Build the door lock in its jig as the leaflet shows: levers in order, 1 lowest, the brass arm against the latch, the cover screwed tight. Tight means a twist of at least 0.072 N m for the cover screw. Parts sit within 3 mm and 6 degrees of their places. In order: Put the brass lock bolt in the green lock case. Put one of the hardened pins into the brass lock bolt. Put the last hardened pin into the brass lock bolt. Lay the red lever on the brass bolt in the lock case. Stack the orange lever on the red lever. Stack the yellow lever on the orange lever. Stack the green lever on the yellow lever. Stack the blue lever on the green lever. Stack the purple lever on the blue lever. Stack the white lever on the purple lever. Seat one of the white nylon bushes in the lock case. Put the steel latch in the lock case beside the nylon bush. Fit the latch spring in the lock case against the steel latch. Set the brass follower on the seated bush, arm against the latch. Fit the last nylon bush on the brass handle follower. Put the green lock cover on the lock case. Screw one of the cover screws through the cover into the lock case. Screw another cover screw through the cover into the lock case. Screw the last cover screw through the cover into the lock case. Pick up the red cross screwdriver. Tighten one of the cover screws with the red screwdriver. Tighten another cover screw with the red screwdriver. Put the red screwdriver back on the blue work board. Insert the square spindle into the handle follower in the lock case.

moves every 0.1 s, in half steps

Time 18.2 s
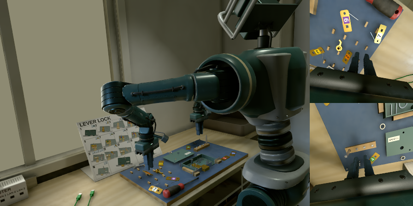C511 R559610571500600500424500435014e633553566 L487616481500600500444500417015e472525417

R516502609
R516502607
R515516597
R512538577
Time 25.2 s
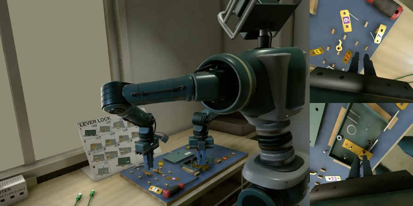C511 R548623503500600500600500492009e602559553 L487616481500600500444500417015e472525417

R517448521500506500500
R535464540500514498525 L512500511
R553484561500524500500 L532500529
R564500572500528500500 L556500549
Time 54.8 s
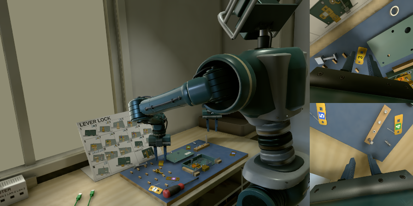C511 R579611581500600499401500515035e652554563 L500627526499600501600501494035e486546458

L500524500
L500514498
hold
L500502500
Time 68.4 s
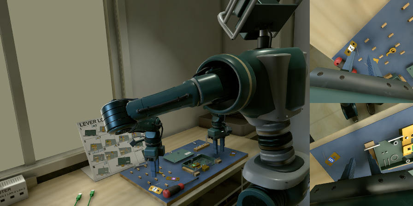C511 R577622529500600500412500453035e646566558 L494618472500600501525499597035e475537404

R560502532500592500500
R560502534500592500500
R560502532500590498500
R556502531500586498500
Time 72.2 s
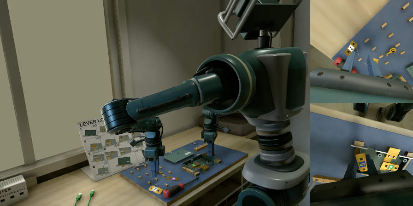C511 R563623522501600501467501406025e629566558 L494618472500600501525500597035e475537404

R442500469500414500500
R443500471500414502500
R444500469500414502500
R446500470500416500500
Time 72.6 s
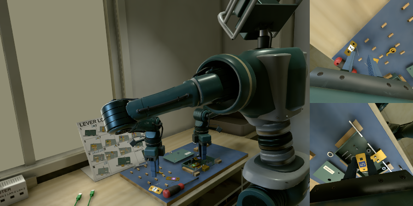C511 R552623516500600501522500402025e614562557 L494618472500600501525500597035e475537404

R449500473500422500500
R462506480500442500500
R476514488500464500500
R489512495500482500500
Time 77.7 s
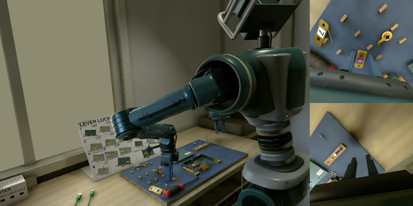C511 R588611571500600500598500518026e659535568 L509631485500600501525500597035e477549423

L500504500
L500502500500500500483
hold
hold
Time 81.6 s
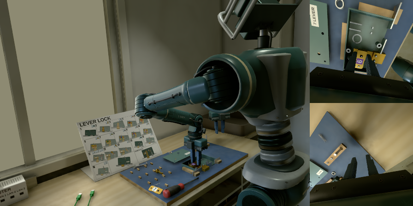C511 R588611571500600500598500518026e659535568 L543628510499600500564501423026e490543465

hold
hold
hold
hold
L500500500500502500510
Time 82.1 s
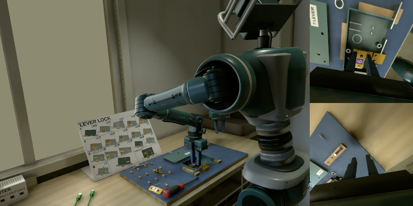C511 R588611571500600500598500518026e659535568 L543628510499600500564501423026e490544465

L500500500500502500504
L500500500500500500500
hold
L500496500
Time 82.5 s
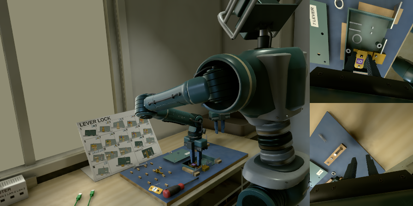C511 R588611571500600500598500518026e659535568 L542628510499600500564501423030e490544465

L499474498
L493454494
L473456475505496497500
L450472452508492494539
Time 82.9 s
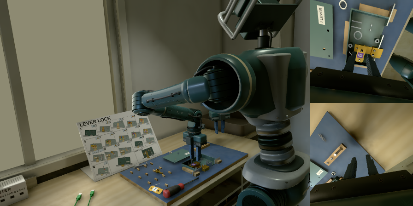C511 R588611571500600499598500518026e659535568 L540620508500600501565501424030e487539462

L434488436511490490500
L425498428513488489500e444482377
L424500425513488489500
L422500425511488490500
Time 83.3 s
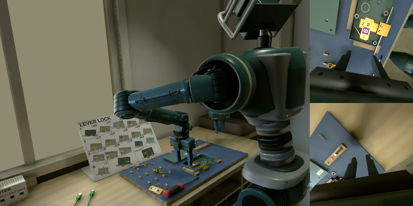C511 R588611571500600499598500518026e659535568 L527619495506599509570503429057e475535436

L422500425511490490500
L422502425511490488500
L424500425511488488500
L422500423511488488500
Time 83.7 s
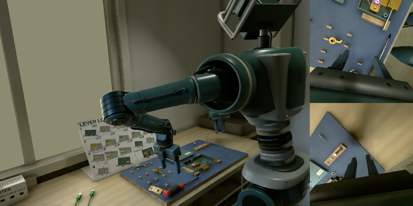C511 R588611571500600499598500518026e659535568 L509619478513597520576503436069e474531406

L422502425511488488500
L425506430511488490500
L443520447508492492500
L467534469
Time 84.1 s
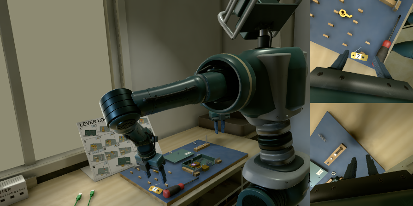C511 R588611571500600500598500518026e659535568 L494621463519594529581501442069e480528385

L485526486
L497510497500500500500
hold
hold
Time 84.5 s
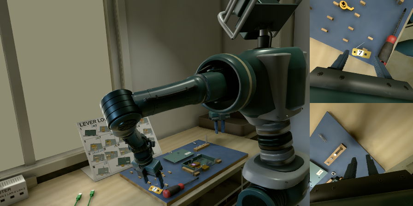C511 R588611571500600500598500518026e659535568 L492624461519594529581501442069e481528385

L505516505498500500500e491502518
L508532508498502500500e486508532
L508532510
L504524507
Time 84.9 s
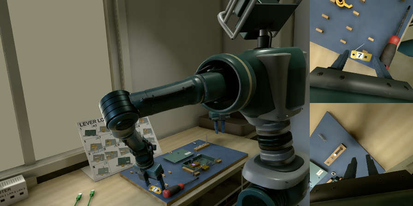C511 R588611571501600500598500518026e659535568 L493628463520594528581500441069e478530389

L503512503
hold
hold
L500500500500500500483
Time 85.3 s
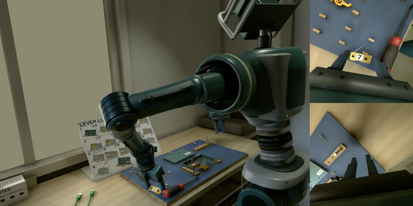C511 R588611571500600500598500518026e659535568 L494630463520594528581500441069e478530391

hold
hold
hold
hold
hold
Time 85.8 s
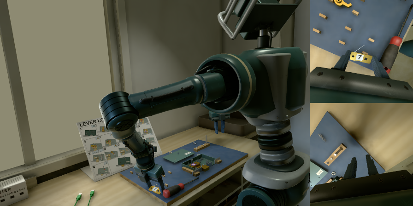C511 R588611571500600500598500518026e659535568 L494630463520594528581500441059e478530391

L500476500500500500490
L500452502498498500500
L502442507496492499500
L508450517494480499500
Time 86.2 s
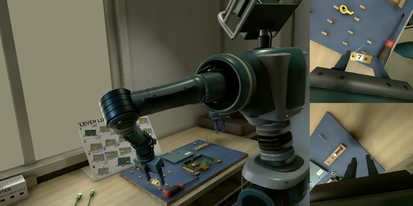C511 R588611571500600500598500518026e659535568 L494623464519594527582500443059e479528387

L514470528486456497500
L517490537478434497500
L520502544471424499500e479534567
L523504547468418502500e479540583
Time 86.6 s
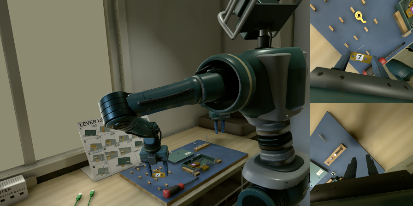C511 R588611571501600500598500518026e659535568 L498619472509598518599492490059e476531395

L521508540467416506500e481534592
L515512533470422511500e488528598
L512536526479448509500
L510558519491478504500
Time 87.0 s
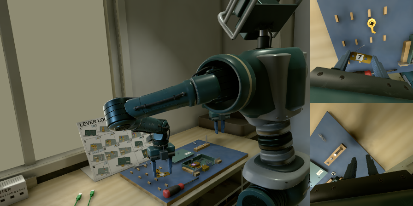C511 R588611571500600500598500518026e659535568 L501624479499600501593501536059e474538414

L506558508
L501542502
L500520500
L500506500500500500510
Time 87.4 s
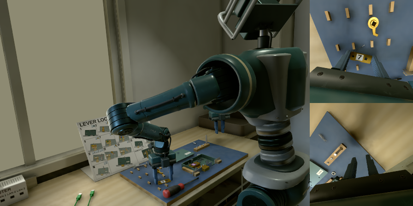C511 R588611571500600500598500518026e659535568 L502632480499600501593501537059e475543418

L500502500500500500507
hold
hold
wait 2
L500500500
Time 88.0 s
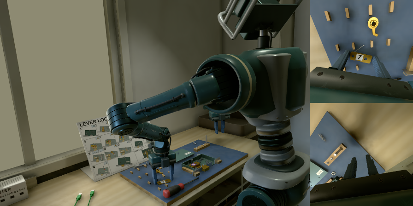C511 R588611571500600500598500518026e659535568 L502632480499600501593500537066e475543418

L500482500
L500458500
L500444500500504500500
L504446499500510500469
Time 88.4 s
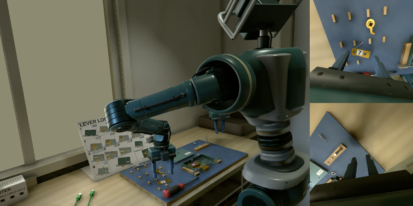C511 R588611571500600500598500518026e659535568 L502623480499600501594501535066e474539416

L504464501500534500500
L504482501500560502500e495478505
L504494501500576502500
L506498501500582500500
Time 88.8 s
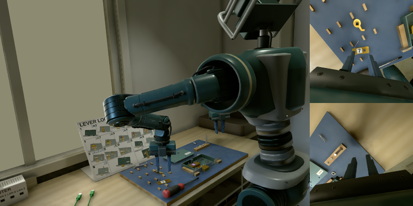C511 R588611571500600500598500518026e659535568 L503619480499600502600502491035e473535417

L506500500498584500500
L506500501498586500500
L506502501500586500500
L504504499500586500500e497484512
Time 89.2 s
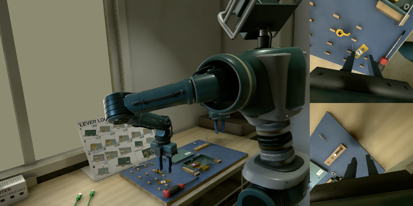C511 R588611571500600500598500518026e659535568 L504619480500600501576501435035e473534418

L504506499498582500500
L504510501498578500500
L504522499500552500500
L502532499500524500500
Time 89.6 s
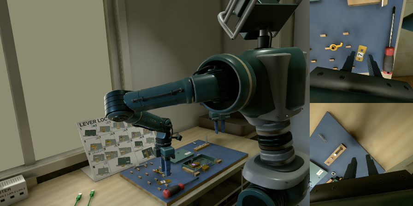C511 R588611571500600500598500518026e659535568 L505623480500600500538501408035e472533421

L504524499500508500500
L502510500
hold
hold
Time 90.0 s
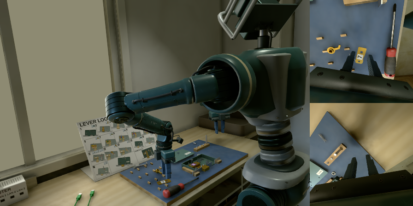C511 R588611571500600500598500518026e659535568 L505625480500600500536501407035e473534422

L500516500
L500532500
L500534500
L498524500
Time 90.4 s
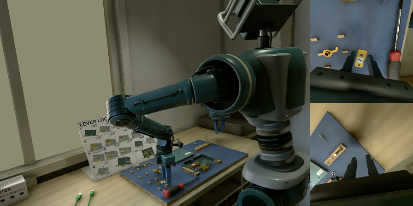C511 R588611571500600500598500518026e659535568 L505631480500600500537500407035e473537424

L500514498
hold
hold
L500502500500500500482
hold
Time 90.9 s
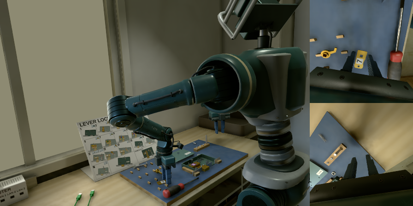C511 R588611571500600500598500518026e659535568 L505632480500600500536500407030e474538424

hold
hold
R500500500
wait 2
L500480500
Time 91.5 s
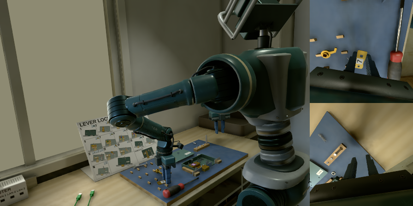C511 R588611571500600500598500518026e659535568 L505631480500600500536500407026e474538424

L500456502
L506440508500498500500
L517442515498496500500e495470511
L541462533498490500500
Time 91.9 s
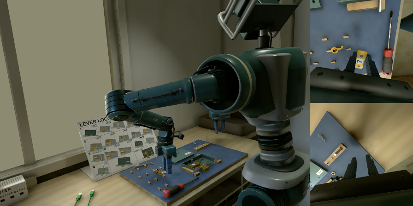C511 R588611571500600500598500518026e659535568 L508620482500600500539500408026e473533423

L565486551500484500500
L579500563500480500500
L580500568500480500500
L580500566500480500500
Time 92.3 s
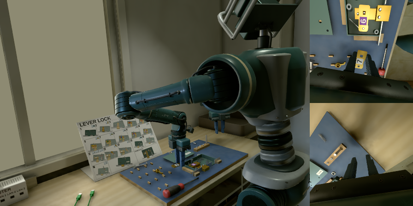C511 R588611571501600500598500518026e659535568 L522619494500600500550500413026e476537441

L581502564502480500500
L579504563502480500500
L574506560502480500500e548518578
L553520542500486500500e542520556
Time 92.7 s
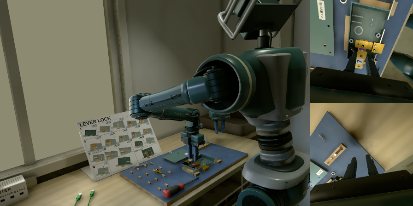C511 R588611571500600500598500518026e659535568 L540620509499600500563501423026e486542459

L529532524500494500500e526524527
L510526509e513520507
L501510502e502506500
Le499500498
L500500498
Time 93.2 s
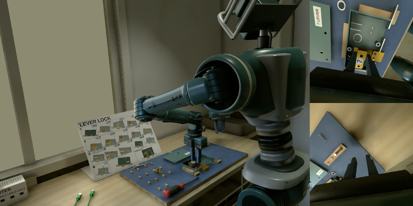C511 R588611571500600500598500518026e659535568 L542625510499600500564501423026e490546463

hold
L500506498500498498500
L502510499
L500512500
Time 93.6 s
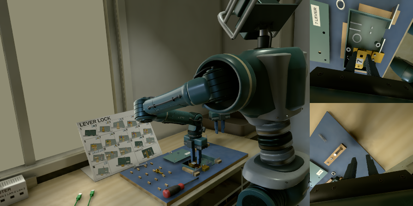C511 R588611571500600500598500518026e659535568 L543626510500600501565500424026e490547462

L500510500
L500506500
hold
hold
hold
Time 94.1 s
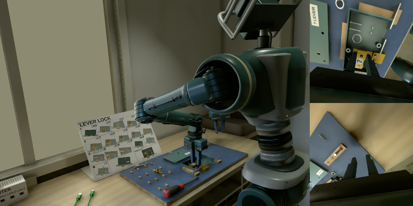C511 R588611571500600500598500518026e659535568 L543627510500600501565501424026e490547463

L500500500500500500510
L500500500500500500504
hold
hold
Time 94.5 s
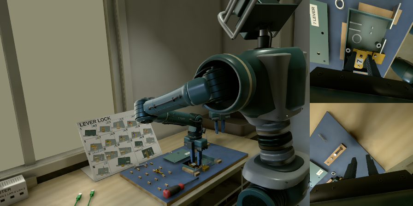C511 R588611571500600500598500518026e659535568 L543627510500600501565500424030e490547463

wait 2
L498496500
L492480500500502500500
R497502497 L479466503
R480508481 L447474505500506500500
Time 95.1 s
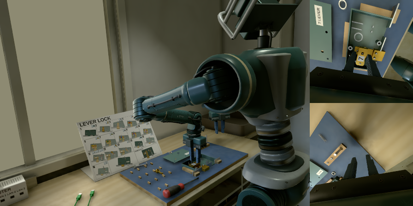C511 R588611571500600500598500518026e659535568 L541623510500600501564501423030e488545462

R458514463 L418490508500510500500
R434520444 L401500510500512500500
R422524433 L400502512500514500500
R419526428 L400500512500514500500
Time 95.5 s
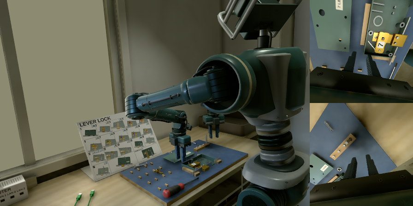C511 R575615560501600500598499518026e646540569 L522622512500600501557500418030e482541454

R417526428 L398500512500512500500
R417526428 L399502510500512500500
R421526431 L397502509500512502500
R437526445 L399502510500514502500
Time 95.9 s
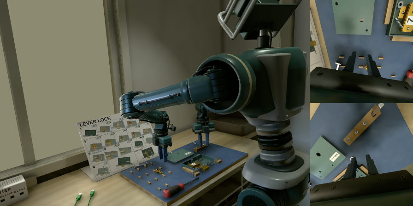C511 R560620547501600500598499518026e626548567 L503622514500600500551500414030e479538448

R458526463 L398502512502514500500
R478516480 L400500512502512500500
L402500511500512502500
L422502507500510502500
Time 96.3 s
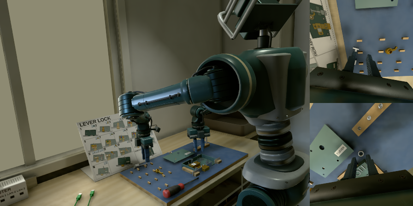C511 R552624540501600500598499518026e619551565 L479623516500600500541500409030e479538447

L443502506500508502500
L470500503
hold
hold
hold
